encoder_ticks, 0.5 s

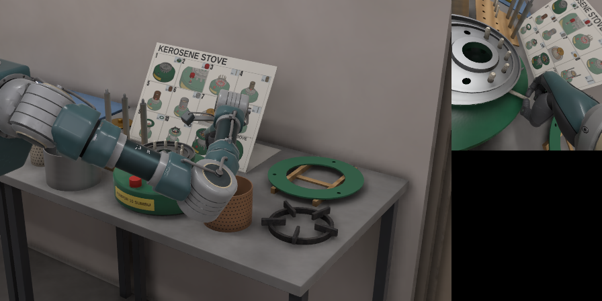R joints 46 47 -41 93 74 -69 -22, 580 -179 65, -1 -1 -100, 64 77 -1, 0, tips 18 37 106, 19 55 108, 7 45 64, -10 42 57, -22 41 52. Torso joints 616. Base. Camera -759 -1161 840, 75 53 -40, 58 -81 1
2567,2585,1580,3102,2896,1267,1800,0,18,37,106,19,55,108,7,45,64,-10,42,57,-22,41,52,616,0,0,2048

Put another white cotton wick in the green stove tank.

2534,2623,1575,3181,2754,1306,2065,0,18,40,104,19,51,106,6,45,65,-11,41,58,-21,41,53,616,0,0,2048
